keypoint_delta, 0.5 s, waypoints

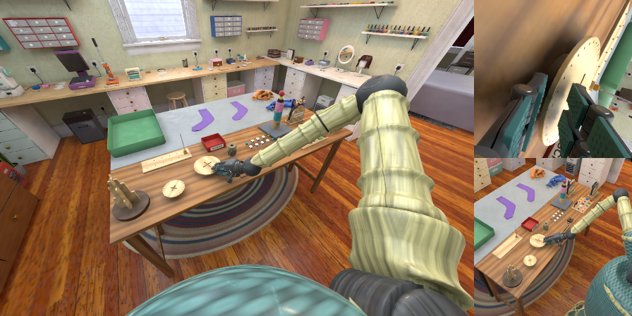R -105 633 613, -75 50 43, -43 -87 25, 24. Base. Camera 667, 0 67 74, 100 0 0

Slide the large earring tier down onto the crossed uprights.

R499500500501499502501499502 B500500500
